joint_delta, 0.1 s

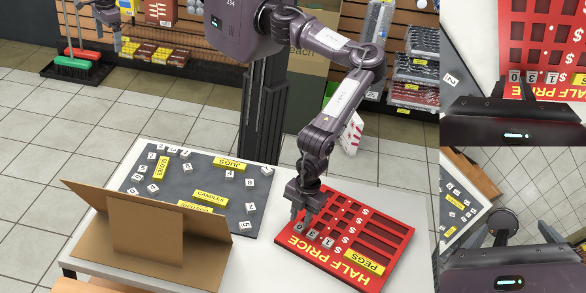R joints -39 143 52 107 -77 36 150, 463 -201 331, 0 0 -100, 0 -100 0, 110. L joints 77 95 -101 86 -66 3 93, 319 594 55, 0 0 -100, -21 98 0, 31. Torso joints 775. Base. Camera 1156 1171 1084, -52 -59 -62, -77 63 5

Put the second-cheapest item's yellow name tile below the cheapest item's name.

R499500500499500500499500 L502497518538480484463510 B500500500
